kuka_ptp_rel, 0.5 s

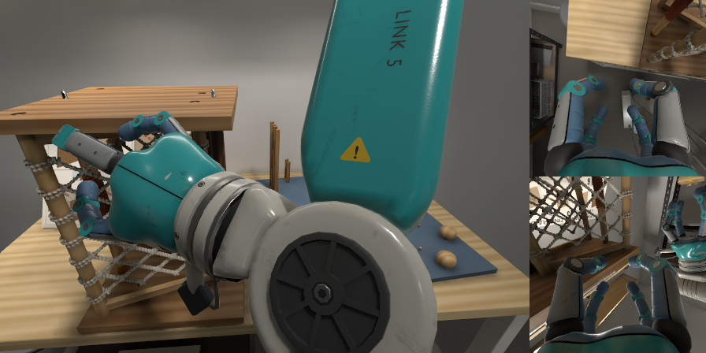R joints 99 12 -128 122 -21 -100 99, 404 41 302, 80 60 3, -41 52 75, 44, tips 0 -29 123, 29 0 123, 0 29 123, -28 0 123. L joints 86 69 -101 128 -121 59 38, 424 253 220, 36 -3 -93, 61 -75 25, 46, tips 0 30 123, 30 0 123, 0 -30 123, -30 0 123. Torso joints 570. Base. Head -17 27. Camera 164 -27 394, 85 -26 -45, -29 -96 0

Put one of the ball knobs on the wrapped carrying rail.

R: PTP_REL {A1 -18.58, A2 4.56, A3 8.44, A4 -0.24, A5 9.18, A6 1.04, A7 8.99}
R: GRIP(43.7)
L: PTP_REL {A1 -0.01, A2 -0.14, A3 0.00, A4 -0.07, A5 -0.01, A6 0.05, A7 0.06}
L: GRIP(45.5)
